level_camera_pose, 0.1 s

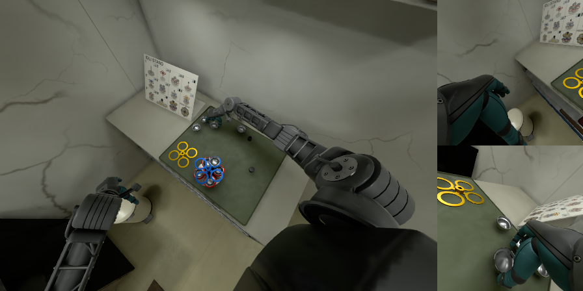R -33 784 560, -2 100 0, -97 -2 24, 42, tips 15 7 124, 15 86 125, 7 44 74, -10 40 66. L -346 566 95, 0 100 0, 76 0 -65, 96, tips 15 12 123, 21 -106 124, 4 -106 125, -13 -107 122. Base. Camera 1673, 0 89 45, 100 0 0
R492696390498600500403498524042t500500500i500500500m500500500r500500500 L414642274500600500576500435096t500500500i500500500m500500500r500500500 B500500500

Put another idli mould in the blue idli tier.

R492698390498600500403498524036t500504500i500495500 L413641274
